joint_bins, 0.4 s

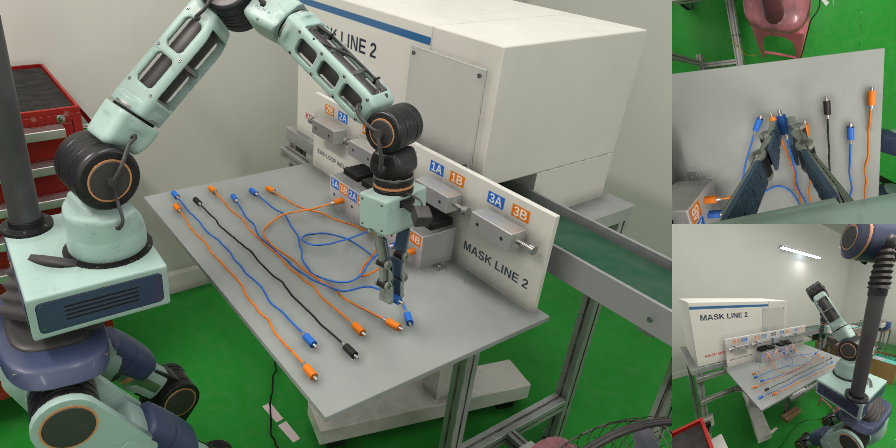R joints -8 41 -62 105 42 55 9, 415 -313 101, 3 -9 -100, -98 -18 -1, 12. Torso joints 294. Base. Camera -151 -991 696, 48 73 -48, 85 -53 5

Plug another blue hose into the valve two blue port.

83 97 108 128 96 145 123 1 129 128 128 128
